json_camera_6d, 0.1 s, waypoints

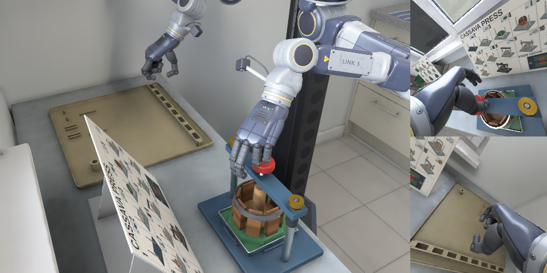R -135 -177 1131, 0 81 59, -92 23 -31, 20, tips 16 23 106, 17 71 108, 6 43 74, -10 41 66, -21 39 60. L 94 55 775, 0 81 59, 62 -46 64, 50, tips 20 -17 124, 24 -82 125, 6 -81 125, -10 -40 66, -21 -39 60. Base. Camera 725, -1 -81 -59
{"right": {"position": [-0.135, -0.177, 1.131], "rotation": [0.384, 0.541, -0.748, -0.923, 0.229, -0.308], "gripper": 0.020, "thumb": [0.016, 0.023, 0.106], "index": [0.017, 0.071, 0.108], "middle": [0.006, 0.043, 0.074], "ring": [-0.010, 0.041, 0.066], "little": [-0.021, 0.039, 0.060]}, "left": {"position": [0.094, 0.055, 0.775], "rotation": [-0.788, -0.361, 0.499, 0.616, -0.462, 0.638], "gripper": 0.050, "thumb": [0.020, -0.017, 0.124], "index": [0.024, -0.082, 0.125], "middle": [0.006, -0.081, 0.125], "ring": [-0.010, -0.040, 0.066], "little": [-0.021, -0.039, 0.060]}, "base": [0.000, 0.000, 0.000]}

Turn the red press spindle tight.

{"right": {"position": [-0.134, -0.176, 1.130], "rotation": [0.384, 0.542, -0.748, -0.923, 0.228, -0.309], "gripper": 0.020, "thumb": [0.016, 0.023, 0.107], "index": [0.017, 0.071, 0.108], "middle": [0.006, 0.043, 0.074], "ring": [-0.010, 0.041, 0.065], "little": [-0.022, 0.039, 0.059]}, "left": {"position": [0.110, 0.058, 0.770], "rotation": [-0.834, -0.322, 0.448, 0.552, -0.490, 0.675], "gripper": 0.055, "thumb": [0.017, -0.011, 0.125], "index": [0.024, -0.082, 0.125], "middle": [0.006, -0.082, 0.125], "ring": [-0.010, -0.040, 0.064], "little": [-0.022, -0.039, 0.059]}, "base": [0.000, 0.000, 0.000]}
